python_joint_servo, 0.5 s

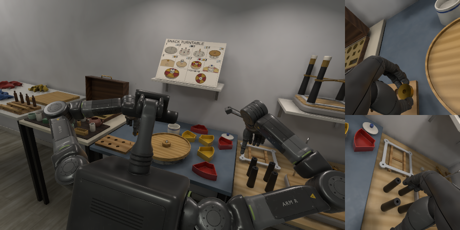R joints 145 65 -89 112 -99 101 -115, 519 -329 195, 0 0 -100, 92 -39 0, 96, tips 15 -12 123, 21 106 124, 4 106 125, -13 107 122, -28 104 102. L joints 139 55 -96 118 76 -93 81, 543 245 122, 0 0 -100, -93 -36 0, 23, tips 16 -26 124, 23 -63 125, 6 -64 125, -10 -42 56, -22 -42 51. Torso joints 81. Base. Camera -257 -198 594, 89 26 -37, 31 -95 8
right.servo_j([2.534, 1.129, -1.555, 1.959, -1.729, 1.760, -2.000])
right.gripper.move(0.096)
right.move_thumb(0.015, -0.012, 0.123)
right.move_index(0.021, 0.106, 0.124)
right.move_middle(0.004, 0.106, 0.125)
right.move_ring(-0.013, 0.107, 0.122)
right.move_little(-0.028, 0.104, 0.102)
left.servo_j([2.423, 0.960, -1.668, 2.052, 1.325, -1.631, 1.412])
left.gripper.move(0.023)
left.move_thumb(0.016, -0.026, 0.124)
left.move_index(0.023, -0.063, 0.125)
left.move_middle(0.006, -0.064, 0.125)
left.move_ring(-0.010, -0.042, 0.056)
left.move_little(-0.022, -0.042, 0.051)
torso.move(0.081)
base.move(0.000, 0.000, 0.000)

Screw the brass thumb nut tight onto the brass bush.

right.servo_j([2.533, 1.130, -1.556, 1.958, -1.730, 1.758, -2.001])
left.servo_j([2.423, 0.958, -1.669, 2.051, 1.325, -1.631, 1.411])
left.gripper.move(0.008)
left.move_thumb(0.017, -0.047, 0.117)
left.move_index(0.022, -0.051, 0.121)
left.move_middle(0.006, -0.053, 0.120)
base.move(0.000, 0.049, -0.271)
